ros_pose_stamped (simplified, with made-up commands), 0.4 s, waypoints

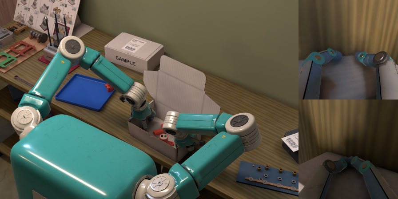R 472 -136 29, 48 -11 -87, -56 73 -40, 15, tips 0 -6 125, 6 0 125, 0 23 121, -24 0 122. L 494 104 25, 34 9 -94, 67 68 31, 31, tips 0 23 123, 23 0 123, 0 -22 123, -23 0 123. Base. Camera -624 -695 1296, 63 43 -64, 56 -83 -1
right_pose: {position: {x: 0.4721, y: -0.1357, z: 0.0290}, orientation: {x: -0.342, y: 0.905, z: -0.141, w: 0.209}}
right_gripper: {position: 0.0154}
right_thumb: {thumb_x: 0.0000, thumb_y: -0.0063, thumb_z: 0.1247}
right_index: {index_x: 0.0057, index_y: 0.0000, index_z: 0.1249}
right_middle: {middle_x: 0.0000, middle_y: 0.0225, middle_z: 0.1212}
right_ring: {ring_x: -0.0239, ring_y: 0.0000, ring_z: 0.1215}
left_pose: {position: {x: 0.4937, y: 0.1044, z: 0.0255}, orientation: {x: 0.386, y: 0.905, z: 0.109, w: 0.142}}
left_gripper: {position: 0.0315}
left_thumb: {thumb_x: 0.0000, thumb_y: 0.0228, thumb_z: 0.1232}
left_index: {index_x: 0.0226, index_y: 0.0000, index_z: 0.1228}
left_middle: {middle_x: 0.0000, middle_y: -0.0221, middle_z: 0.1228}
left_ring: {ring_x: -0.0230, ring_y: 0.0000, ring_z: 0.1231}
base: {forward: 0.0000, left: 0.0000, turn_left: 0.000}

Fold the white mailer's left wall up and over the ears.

right_pose: {position: {x: 0.4741, y: -0.1367, z: 0.0143}, orientation: {x: -0.334, y: 0.902, z: -0.164, w: 0.219}}
right_gripper: {position: 0.0006}
right_thumb: {thumb_x: 0.0000, thumb_y: 0.0016, thumb_z: 0.1208}
right_index: {index_x: -0.0046, index_y: 0.0000, index_z: 0.1193}
right_middle: {middle_x: 0.0000, middle_y: 0.0227, middle_z: 0.1209}
right_ring: {ring_x: -0.0238, ring_y: 0.0000, ring_z: 0.1216}
left_pose: {position: {x: 0.4910, y: 0.1041, z: 0.0723}, orientation: {x: 0.381, y: 0.904, z: 0.117, w: 0.152}}
left_gripper: {position: 0.0308}
left_thumb: {thumb_x: 0.0000, thumb_y: 0.0225, thumb_z: 0.1232}
left_index: {index_x: 0.0227, index_y: 0.0000, index_z: 0.1238}
left_middle: {middle_x: 0.0000, middle_y: -0.0213, middle_z: 0.1231}
left_ring: {ring_x: -0.0222, ring_y: 0.0000, ring_z: 0.1235}
base: {forward: 0.0003, left: 0.0000, turn_left: -0.001}
